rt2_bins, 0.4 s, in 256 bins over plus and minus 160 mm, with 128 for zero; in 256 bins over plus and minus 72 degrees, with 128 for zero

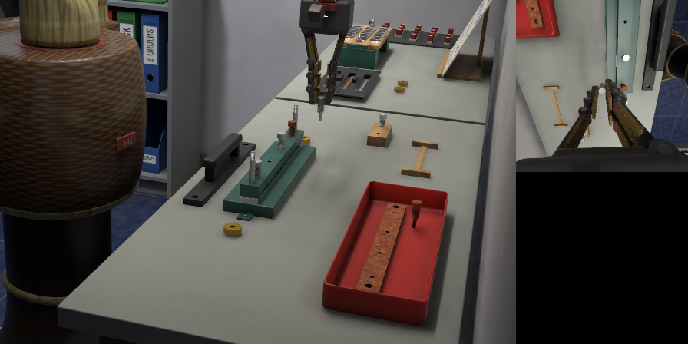R 582 115 155, 1 1 -100, -97 -23 -1, 13. Base. Camera 1203 -1258 574, -45 82 -36, 87 49 5

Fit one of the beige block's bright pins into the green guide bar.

0 114 56 134 128 128 128 241 128 128 128
